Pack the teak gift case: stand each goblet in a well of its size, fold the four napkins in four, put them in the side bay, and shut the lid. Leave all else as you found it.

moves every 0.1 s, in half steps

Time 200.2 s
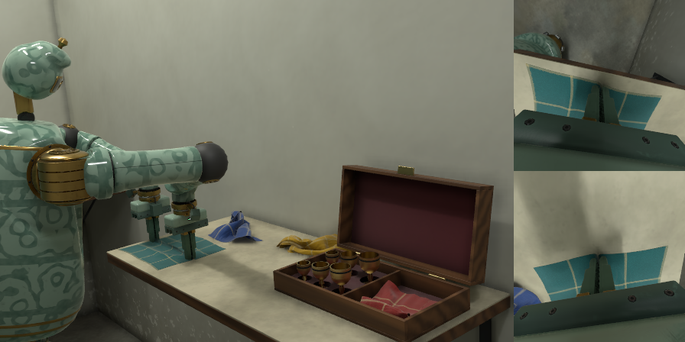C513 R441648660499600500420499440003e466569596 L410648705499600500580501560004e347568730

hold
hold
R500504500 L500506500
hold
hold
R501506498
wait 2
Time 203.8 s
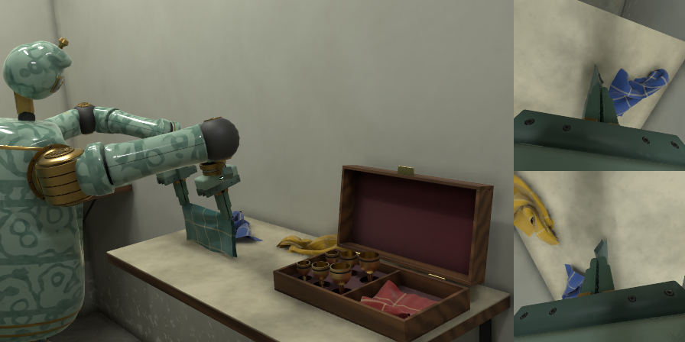C513 R470619650513599510423516438002e474553574 L438619695513599510577484561002e367552721

L498498499
hold
hold
hold
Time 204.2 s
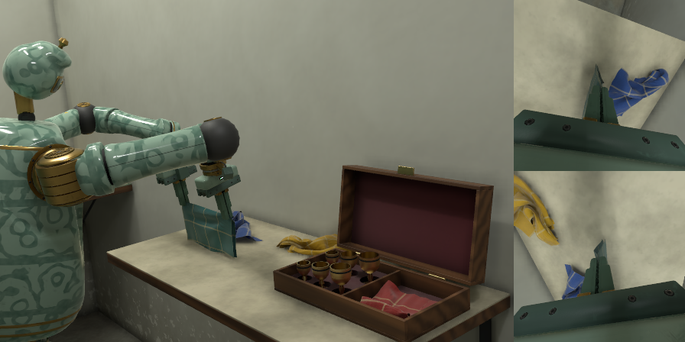C513 R470619650513599510423516438002e474553574 L437619694513599510577484561002e367552721

hold
hold
hold
hold
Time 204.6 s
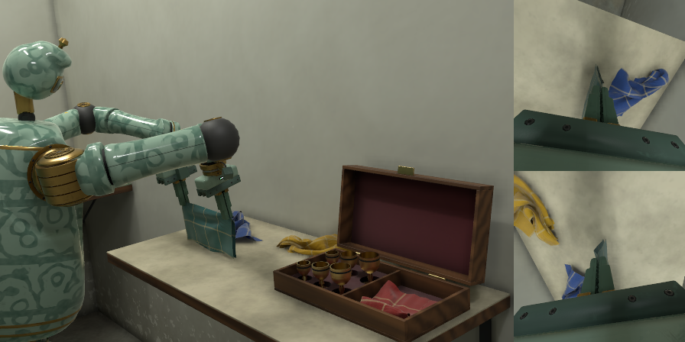C513 R470619650513599510423516438002e474553574 L437619694513599510577484561002e367552721

hold
R500502500 L500502500501500498500
R500506500504500497500 L500506500502500496500
R500514500505500496500 L500514500505500496500
R498518499505500494500 L498520499505500494500
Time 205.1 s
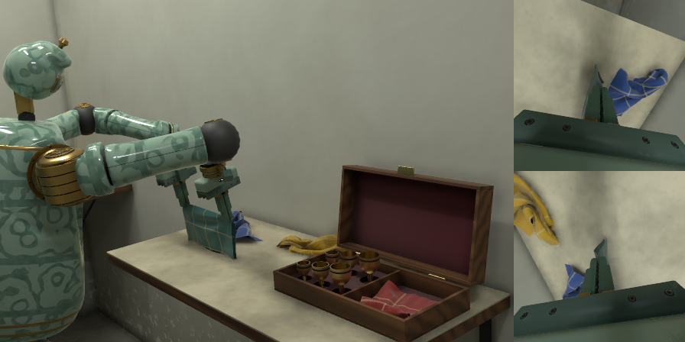C513 R470621650515598511424518438002e474554574 L438620695515598512577481561002e366553722

R493520496506500492500 L492522494506500492500
R485518490507500490500 L485520490507500490500
R479516485507500490500 L480516487507500490500
R477514484505500494500 L477512484504500493500
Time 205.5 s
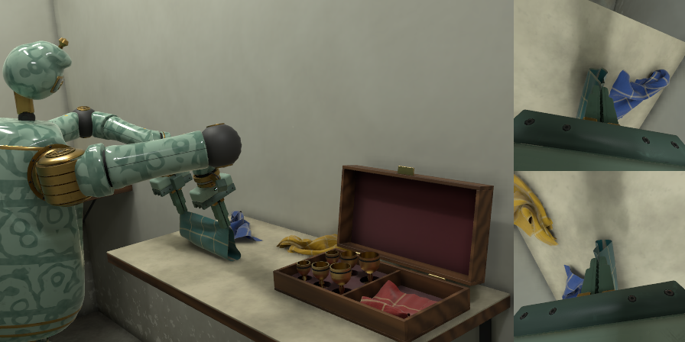C513 R468625649521596516425526439002e475556572 L435625693521596516575473560002e365555723

R477514484505500496500 L478514482503500495500
R479516485505500496500 L479516485505500496500
R479516485505500496500 L479516485505500496500e496502503
R479516485503500495500 L479516485505500496500e496500503
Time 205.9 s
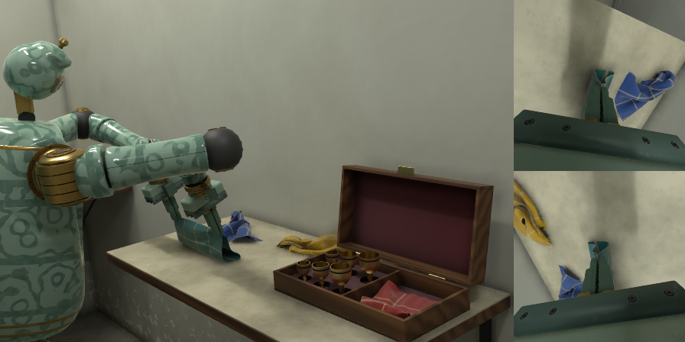C513 R463628645524595519426531440002e475558570 L430628689525595519574469559002e363556724

R480518486503500495500 L480518486503500495500e496504503
R480520487505500496500 L480520486503500495500
R480520487505500496500 L480520486505500496500
R480518486503500495500 L481520484505500496500
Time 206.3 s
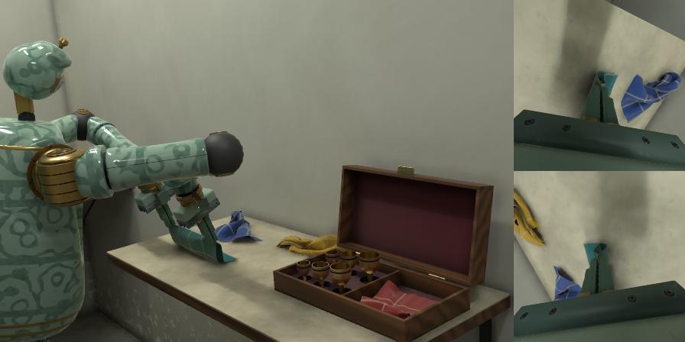C513 R459632642528594521427535441002e476560569 L426632686528594521573465558002e363557724

R480520486503500495500 L481520484505500496500
R480520486505500496500 L480520486503500495500
R482520486505500496500 L481520488503500495500
R482520486505500496500 L481520488505500496500
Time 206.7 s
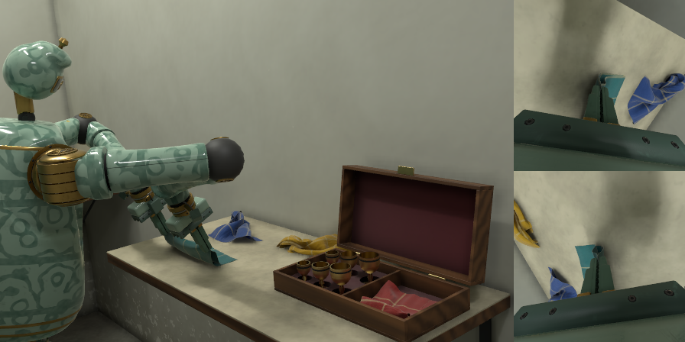C513 R455637639531592524428539442002e476563569 L423637683531592524572461558002e364560724

R481522488505500496500 L482522486505500496500
R481522488503500495500 L480522486505500496500
R480520487503500495500e498514508 L482522486503500495500
R481518488505500494500e499512506 L482520486503500495500
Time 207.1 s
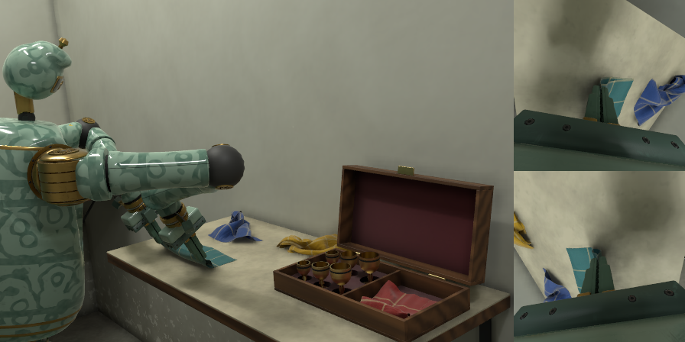C513 R451642637535590526430543443002e475567570 L419642681535590526570457556002e365564723

R484518487505498494500 L484518487505500494500
R488516489505500494500 L486516488505500494500
R490510493505500496500 L490510493505500496500
R493506496502500496500 L493506496502500496500
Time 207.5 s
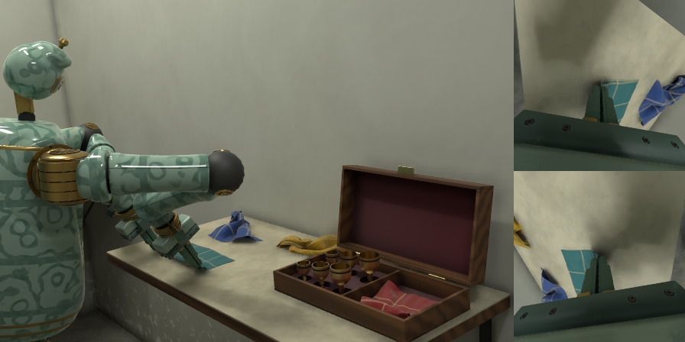C513 R449645635538588529432548445002e475570571 L416645678538588529568452555002e366568722

R496502498501500498500 L496502498501500498500
R498500499 L498500499
hold
hold
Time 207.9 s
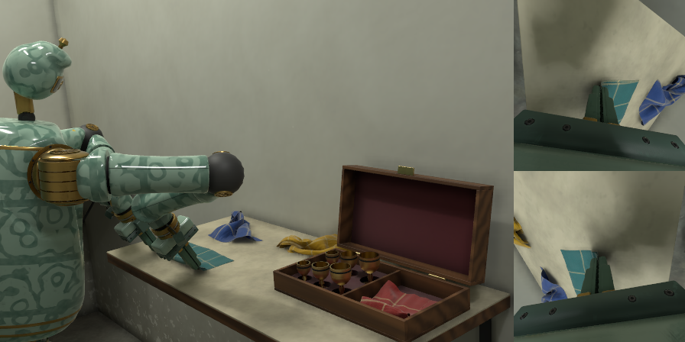C513 R448646634539587529432549445002e475571571 L416645678539587530568451555002e366568722

R500498500500500500510 L500498500500500500510
R502498501500500500511 L502498501500500500511
R505496503 L504496505
R506494505500500500513 L506494505500500500513
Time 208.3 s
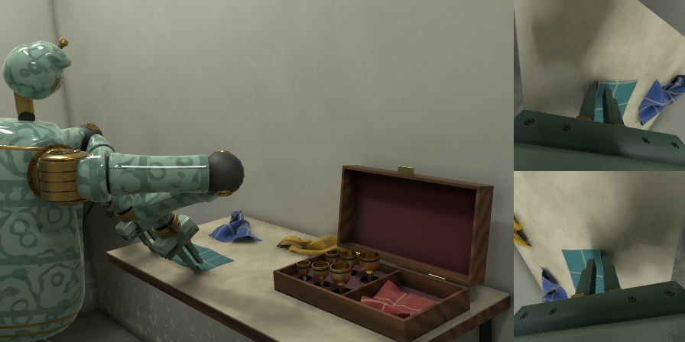C513 R449645635539587529432549445025e475571571 L416645679539587530568451555025e366568722

R504490505 L504490505
R503486504 L503486504
R496480498 L496480498
R490474493 L490474493
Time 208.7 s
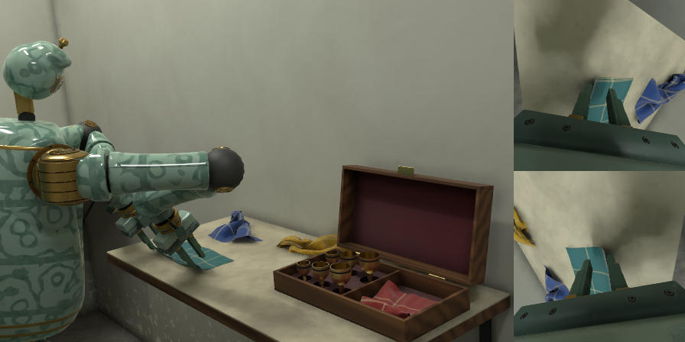C513 R449642635539587529432549445026e475569571 L416642679539587530568451555026e366566723

R485472490 L488472489
R485474490500502500503 L490472488500502500503
R486478497501508503503 L498476490500510504500
R486482502503516508500 L508480493499518511503
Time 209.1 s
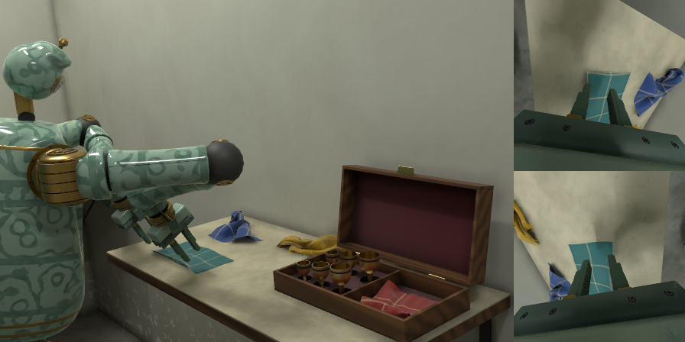C513 R446637634539588528429548448029e475565572 L415636677538588528572453551030e366562723

R487486504503522511500 L519484498499526515500
R488490505504526513504 L525486499499530515500
R487492507504528513500 L525488499501530516500
R487490509504526513500 L526488498501530516505
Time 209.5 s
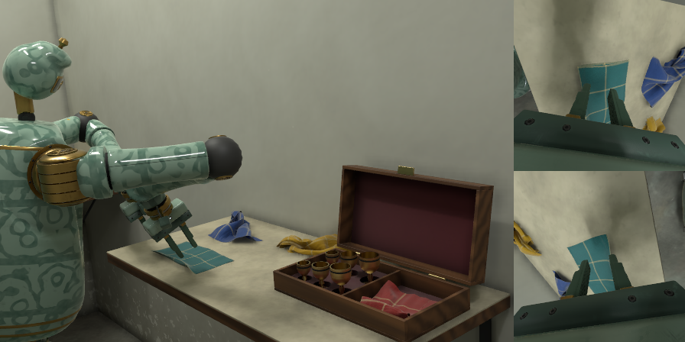C513 R444635635536590524418543462033e475563575 L420634677533592521584461537030e365558723

R488490510503526513500 L526488498498530517500
R489490508504526513504 L527486500498530517500
R488490510504526513500 L526488502499532515500
R487492507504526513503 L525488499499532515504
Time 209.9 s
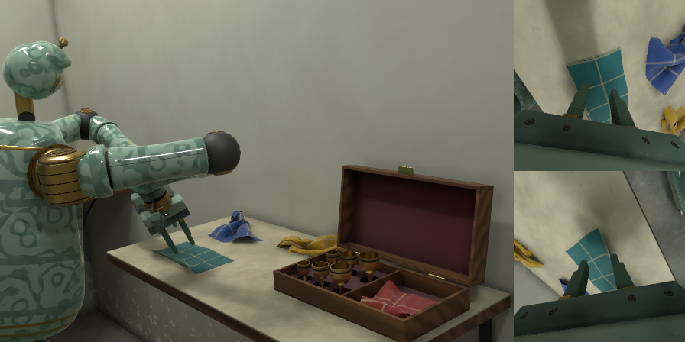C513 R441633637531593520408534482040e474561578 L426631677525596512596474514039e366556722

R487490509504526513500 L525488499501530516500
R487490509504526513500 L525486499501530516503
R487492509504526513500 L524486501498530517500
R488492510504526513504 L524488501498532517500
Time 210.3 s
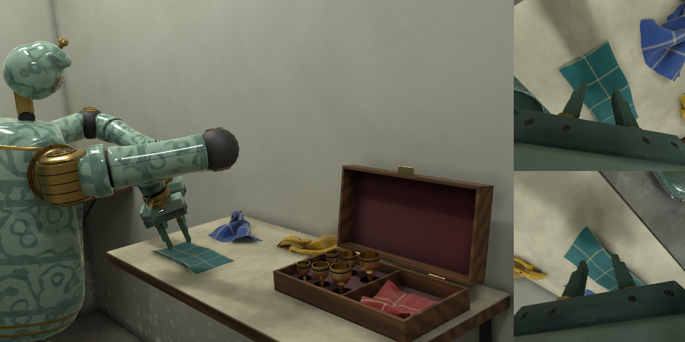C513 R438631639525595517403525502044e473559580 L432629677514599507599486492042e370556719

R490494511503528511500 L525490499499532515500
R487496512503528511500 L524494497499530515500
R488500514505530512500 L523500494498530513500
R489504517506532510500 L522508491495530509500
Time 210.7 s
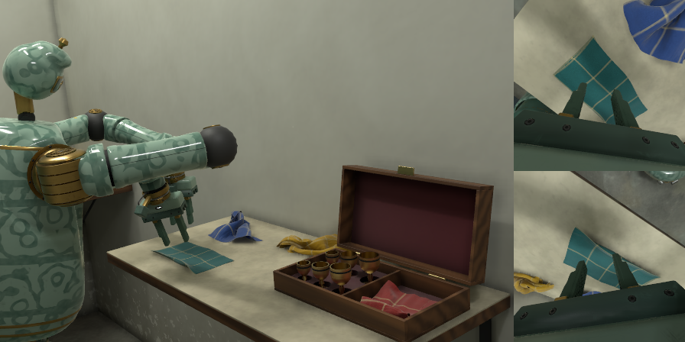C513 R436630642521597515404517524044e472558583 L437628676505600503595496470042e376557716

R488510519505532507500 L522514489494532508500
R489512521504532506500 L522514489492530507500
R489512521504534509500 L521514486492530507500
R492510520505534507500 L521514486492530507500
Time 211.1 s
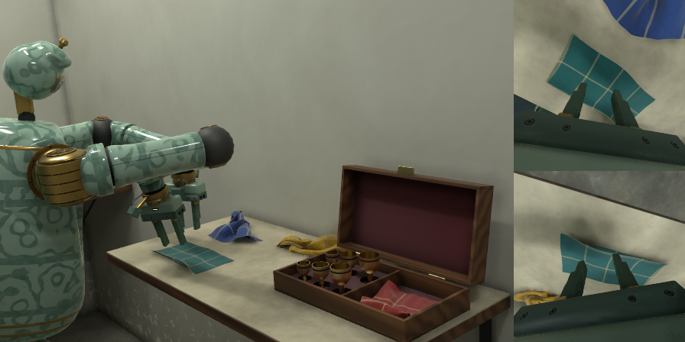C513 R434633647518598512413511548044e470559588 L442631674499600496586499449042e380563712

R492510520505532507500 L521516486494532508500
R489510521505532507500 L522514489495530506500
R489512521505534507500 L522514489492530507500
R490512520505532507500 L520516488492530507500
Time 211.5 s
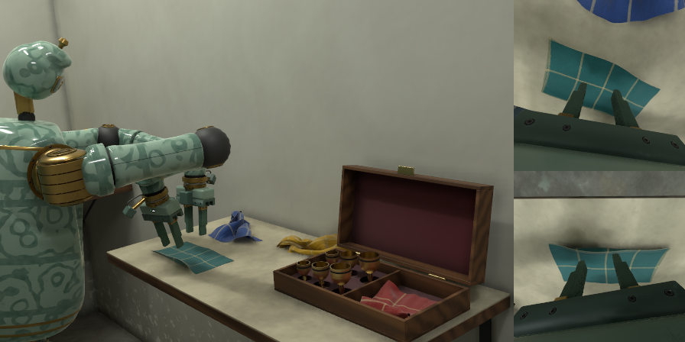C513 R432636651517598511427505568044e468560593 L446635671492599492572500431042e385568706

R491510518505530507500 L519514489495528506500
R492508516504526506500 L516510490495524504500
R494506512503518504500 L511506492496516503500
R496502507503510504500 L506504496496510503500
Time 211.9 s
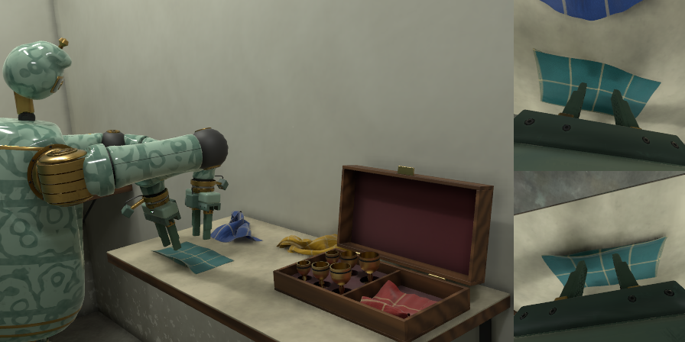C513 R430638655515598510439501579044e466561596 L450637669487599490561500421042e390572701

R496500503
R498500499500502500500 L501500498
hold
R500498500
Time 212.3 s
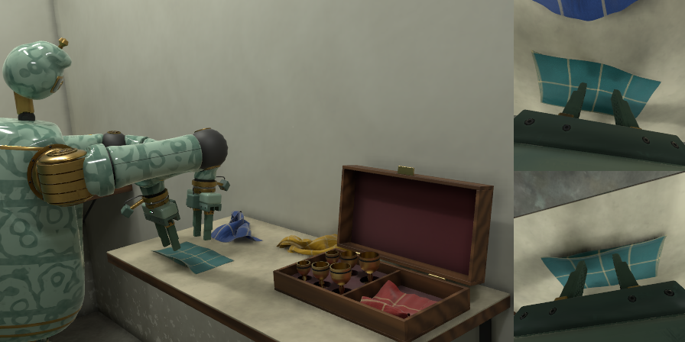C513 R430638655514598510440501580044e466562596 L450637669486598489560500420042e390572700

hold
hold
hold
R500498500
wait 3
R500502500 L500502500504500497500
R500508500503500499500 L499508502505500496500
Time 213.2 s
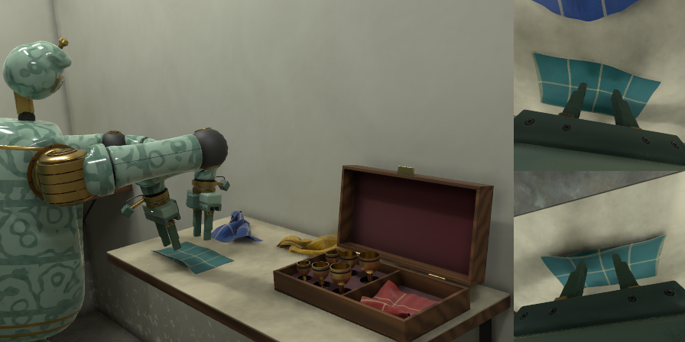C513 R431638655514598510440500580044e466562596 L450638669487599490560500420042e390572700

R502518501505500496500 L499520502506500492500
R503526504505498494500 L500528504508500488500
R504530505505498494500 L500532504510500485500
R504528505505500494500 L501530503512500486500e491506509
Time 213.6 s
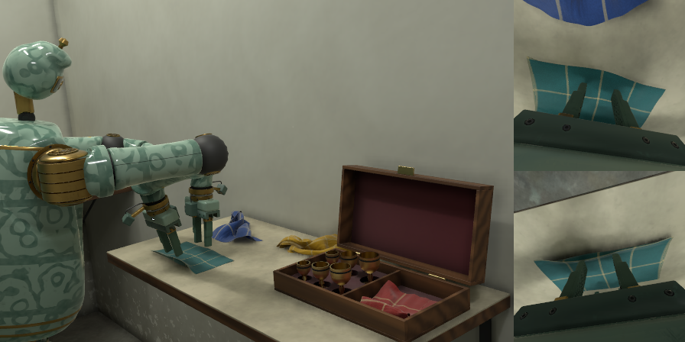C513 R431643656518597514440500580044e466565596 L450643670495600496560500420042e388575702

R504522502505500494500 L501524503510500489500
R502512501 L501514503505500494500
R500504500501500498497
R500502500500500500496
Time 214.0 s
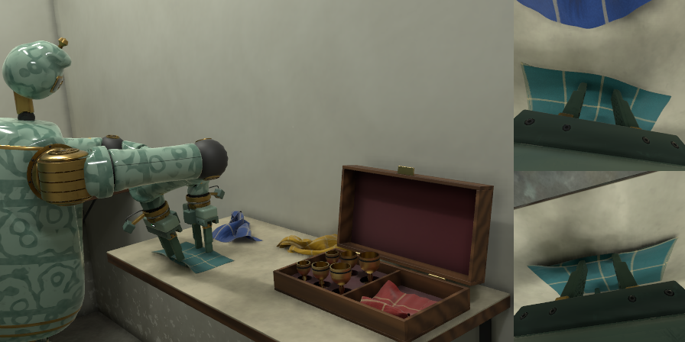C513 R432646656521597516440500580041e466567597 L450647671500600501560501420042e387576702

hold
hold
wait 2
R500502500 L498502499
R500506500500500500503 L498508499
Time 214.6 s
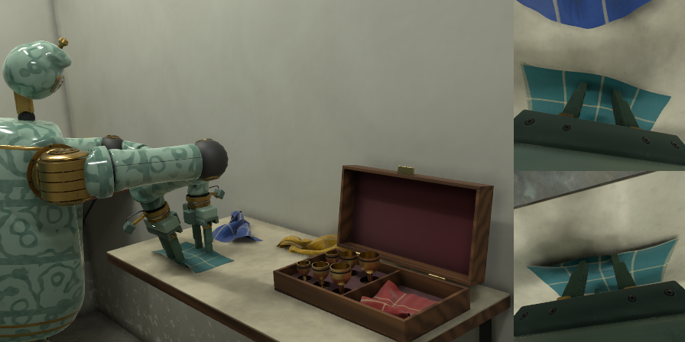C513 R432646656520597516440500580040e466568597 L450647671500600501560501420042e387576702

R500508500 L500510500
R501506503 L501508498
R501504503500500500497 L498506499
R500504500
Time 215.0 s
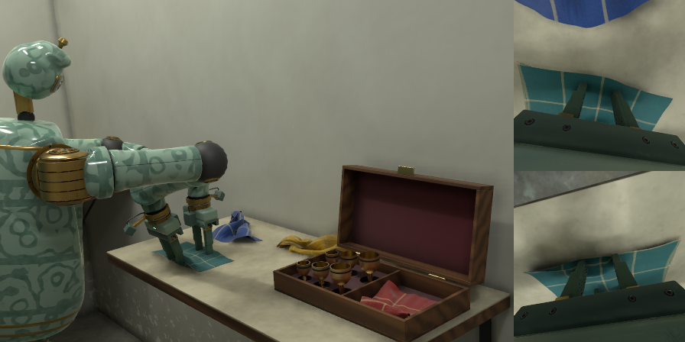C513 R432648657520597516440500580040e466569597 L450648671500600500560500420042e387577702

R500506500
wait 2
R500504500 L500504500
R500504500500500500503
hold
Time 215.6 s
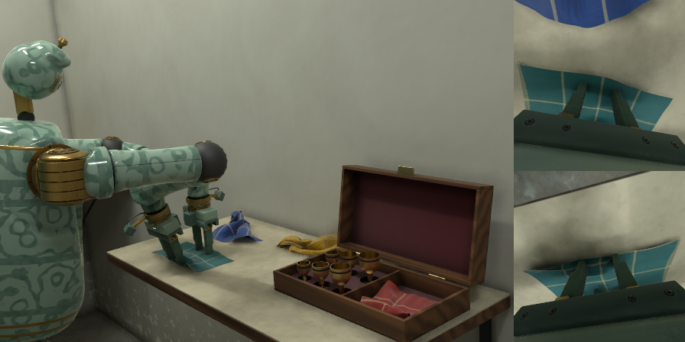C513 R432648657521597515440500580043e465569597 L450648671500600500560500420042e387577702

hold
R501504498500500500497
hold
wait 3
L498504499500500500500
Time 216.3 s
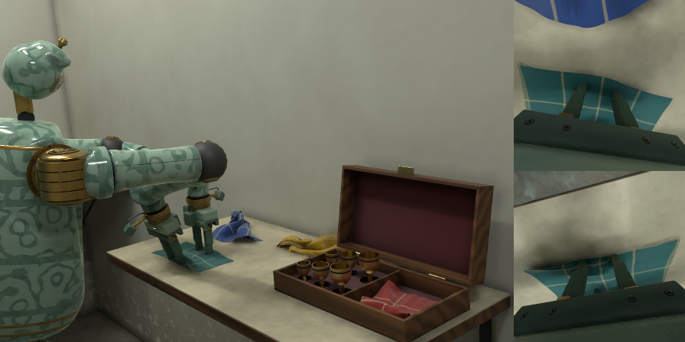C513 R432648657521597516440500580040e465569597 L450648671500600500560500420042e387577702

R500504500500500500497 L498506499498500499494
hold
hold
L500504500
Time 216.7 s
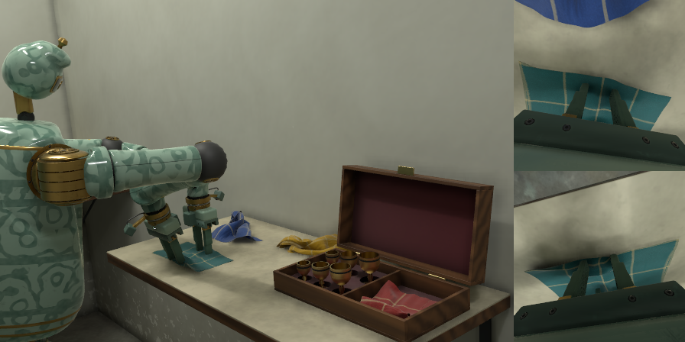C513 R432648657521597516440500580037e465569597 L450648671501600500560499420036e387577703

R500506500500500500494 L500504500500500500495
hold
R500504500500500500495 L498506499500500500495
hold
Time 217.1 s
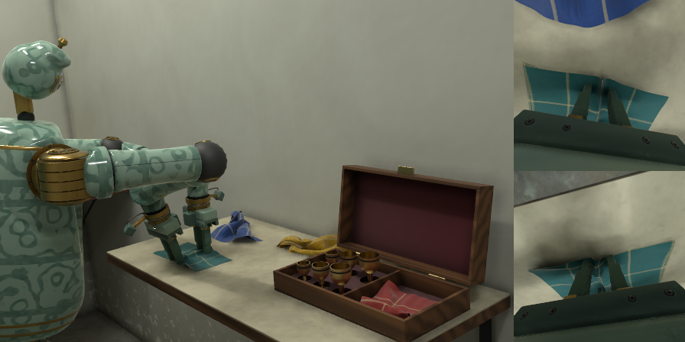C513 R432648657521596515440500580027e465569597 L450648671501600500560500420027e387577703

R500504500502500501495 L500504500500500500494
hold
R500506500
hold
hold
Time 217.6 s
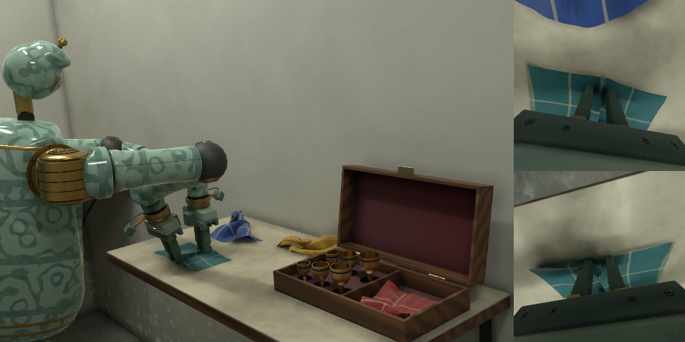C513 R432648657521596516440500580022e466569597 L450648671501600500560500420021e387577703

R500506500499500502495 L500506500500500500496
R498504499
R498504499500500500500 L498504499
hold
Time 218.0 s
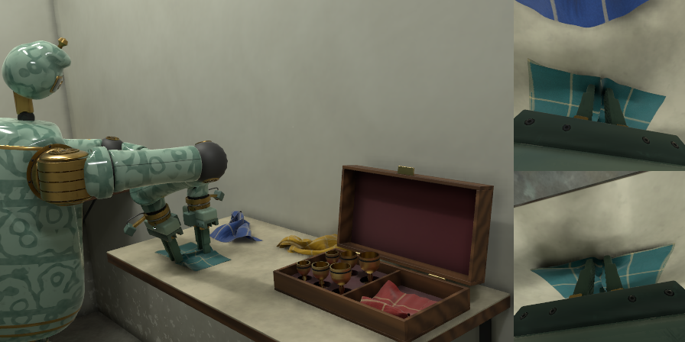C513 R432648656521596516440500580017e466569597 L450648671501600500560500420017e387577703

R500504500500500500495 L500504500499500502495
hold
L500504500500500500500
hold
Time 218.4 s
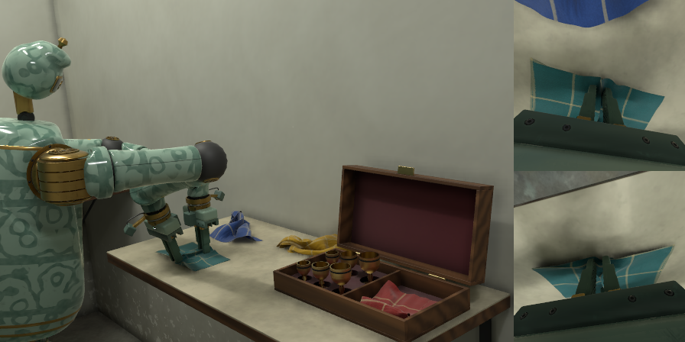C513 R432648656521596516440500580012e465569597 L450648670501600500560500420013e387577702

R500504500500500500494 L499504502500500500494
R500504500500500500494 L499504502500500500494
R498504499500500500495
hold
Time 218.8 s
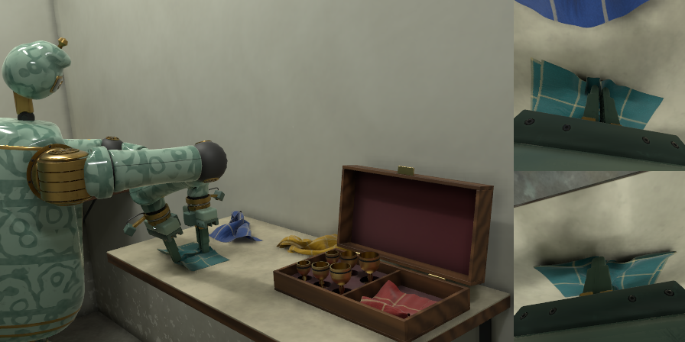C513 R432648656521596516440500580000e465569597 L450648671501600500560499420005e387577703

R500506500
hold
R500504500
hold
L498506499
hold
L497504501
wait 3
L500506500
hold
hold
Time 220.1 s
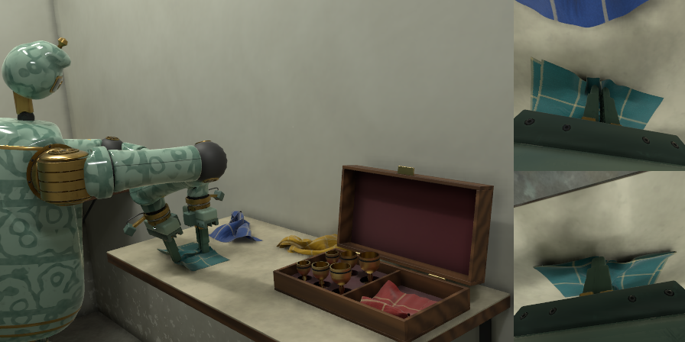C513 R432648657521596516440500580000e465569597 L450648671501600500560499420005e387577703

L499504502
hold
hold
hold
hold
L500506500
hold
hold
R500506500 L499504502
hold
R500504500
hold
hold
hold
hold
L500506500
hold
hold
L499504502
hold
hold
hold
hold
hold
L500506500
hold
R500506500
L499504502
R500504500
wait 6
L500506500
hold
hold
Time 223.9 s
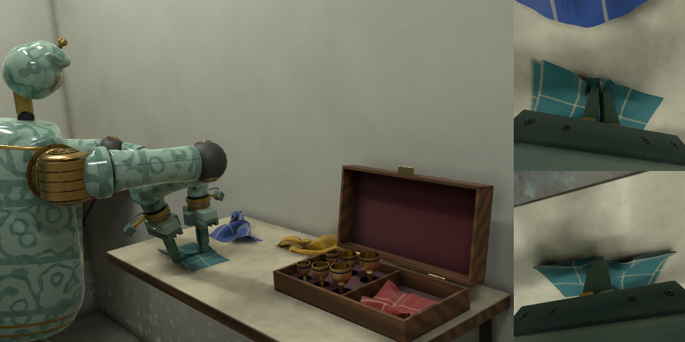C513 R432648657521596516440500580000e465569597 L450648670501600500560500420005e387577702

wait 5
R500496500
R502486501500500500518
R504484506504500497500
R505486512508500493535
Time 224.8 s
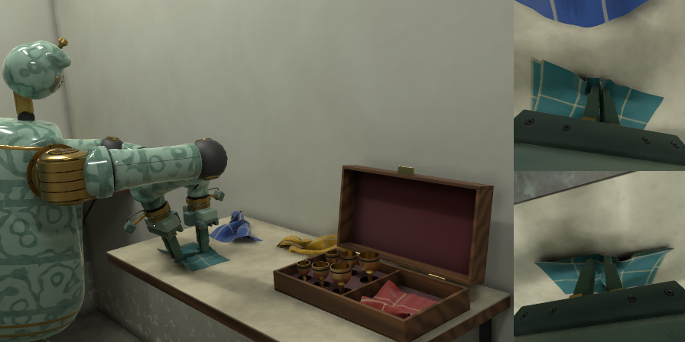C513 R433646657522596516440500580018e466567597 L450648670501600500560500420005e387577702

R506490514509500491500
R508492515507500490506
R508496511506500492500
R505498507505500494500
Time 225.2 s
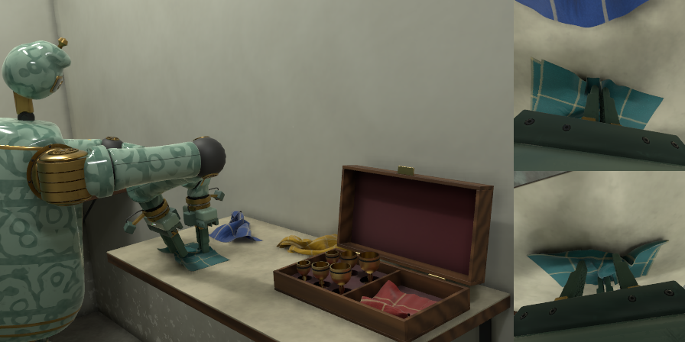C513 R434644660528593522440499580044e465567598 L450648671501600500560499420005e387577702

hold
hold
hold
R494496495
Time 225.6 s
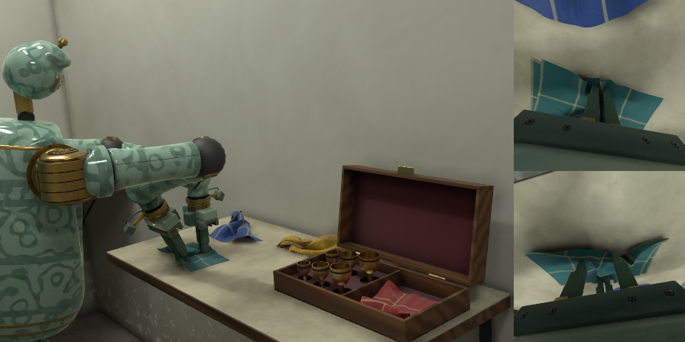C513 R435644660529593523440499580044e465567599 L450648670501600500560500420005e387577702

R488488489
R488472489
R492462494
R500466500498502499500
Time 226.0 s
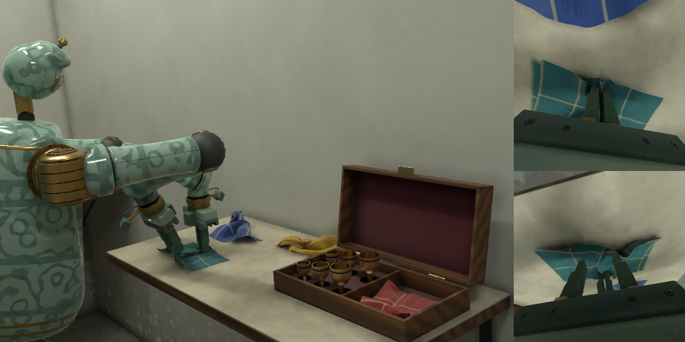C513 R432639658529593523440499580044e465563599 L450648670501600500560500420005e387577702

R506478505
R506488505
hold
hold
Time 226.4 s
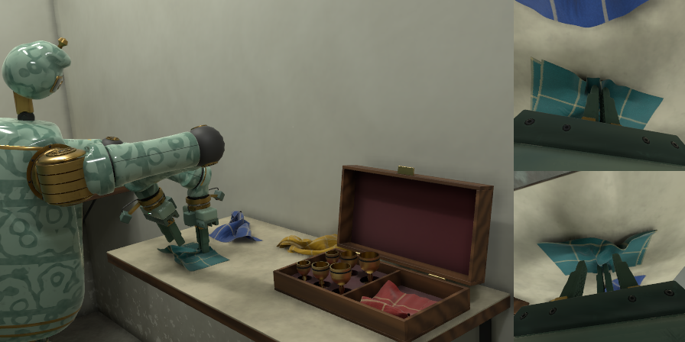C513 R433636659530593522441500580044e465560599 L450648670501600500560500420005e387577702

hold
hold
R502502501
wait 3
R500500500500502500500
R501500503500504500500
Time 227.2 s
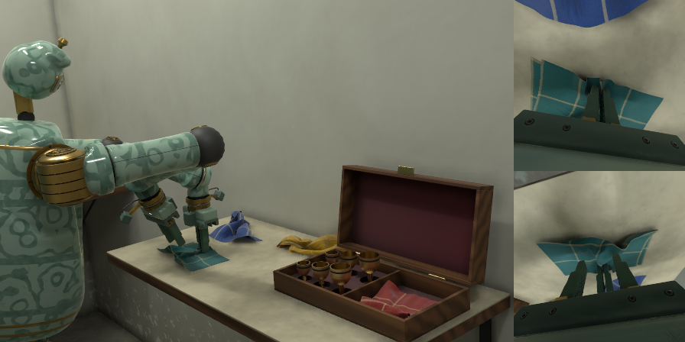C513 R433636659530593522441500581044e465560599 L450648670501600500560500420005e387577702

R504502505501508498503
R507502508502512496500
R507502508502514496500
R507502508502514496500
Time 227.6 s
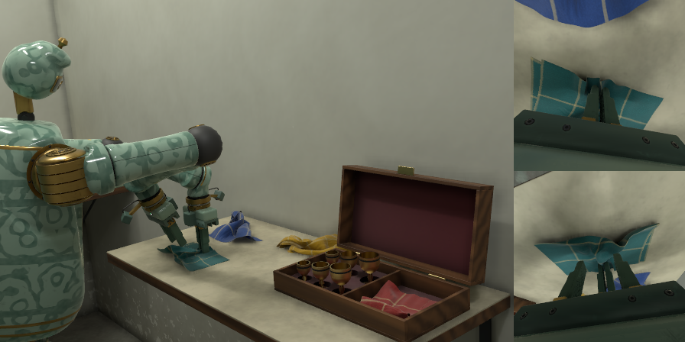C513 R435637661533592520448501585047e463560601 L450648670501600500560500420005e387577702

R507502508502516496500
R509502509505518496500
R506506505504512497500
R502510501
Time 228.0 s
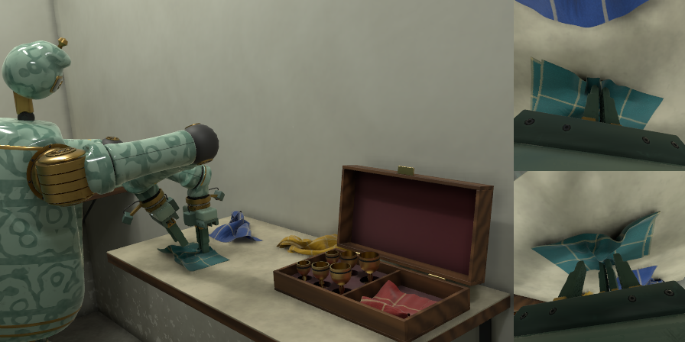C513 R436638662538591518457500590047e461560604 L450648670501600500560499420005e387577702

R498512499
R498512499
R500510500
R500510500
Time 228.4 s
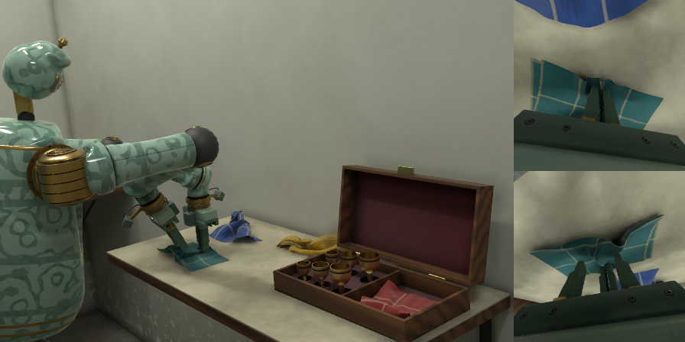C513 R436640662538591518457500591047e461562604 L450648670501600500560500420005e387577702

R500512500
R500512500500502500500
R500512500
R500512500
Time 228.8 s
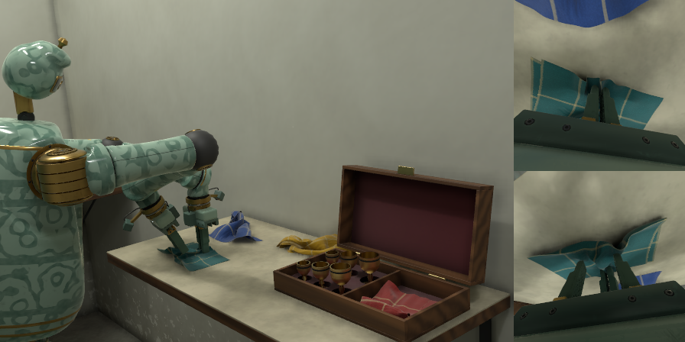C513 R436642662538591518458500591047e461563605 L450648670501600500560500420005e387577702

R500512500
R498510499
R498510499
hold
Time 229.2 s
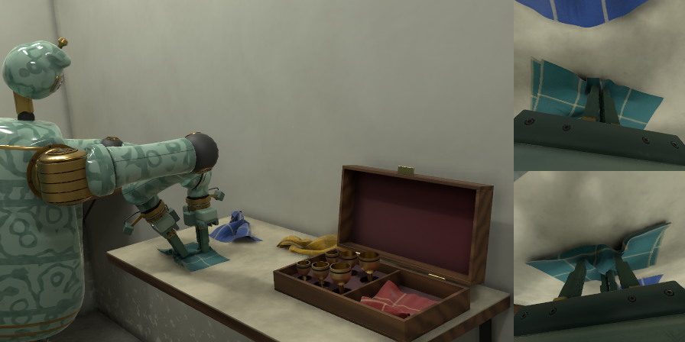C513 R436645662538591517458500591047e460565605 L450648670501600500560500420005e387577702

R500502500
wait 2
R500502500
R502506501
R504508502
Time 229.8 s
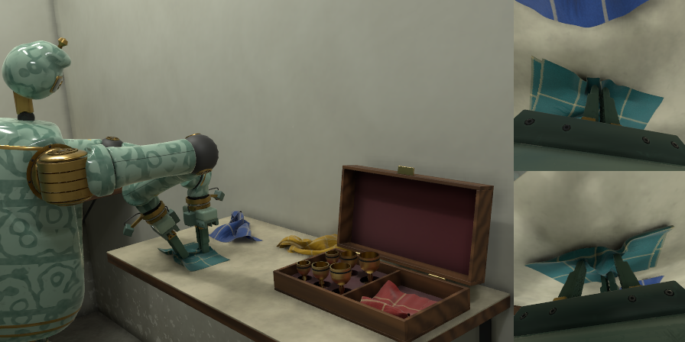C513 R436646662538591518458500591047e460566605 L450648670501600500560500420005e387577702

R504508502
R504506500
R503506499
R502504501
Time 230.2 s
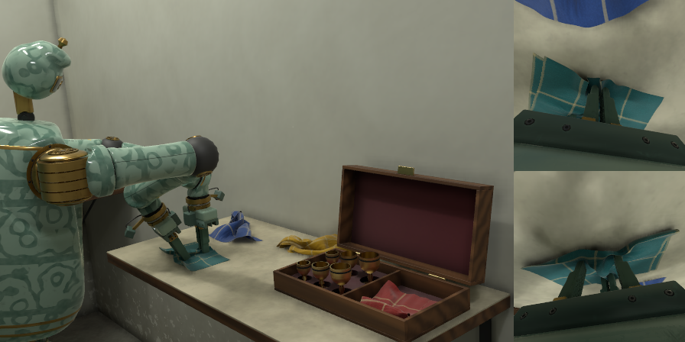C513 R437648662538591518458500591047e460567605 L450648670501600500560500420005e387577702

R502504501
R502506501
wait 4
R502504501
R502504501500500500496
hold
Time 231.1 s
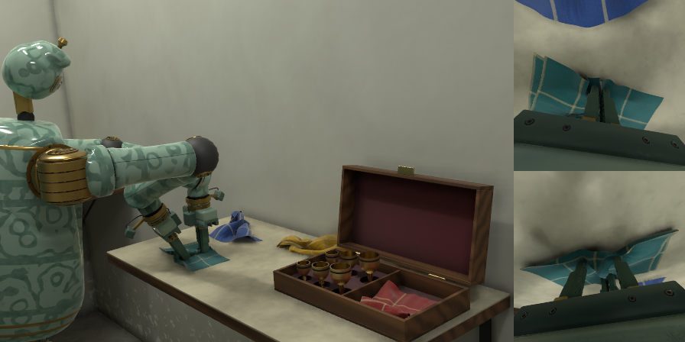C513 R437648663538591518458500591043e460567605 L450648670501600500560500420005e387577702

hold
hold
R501504498500500500494
hold
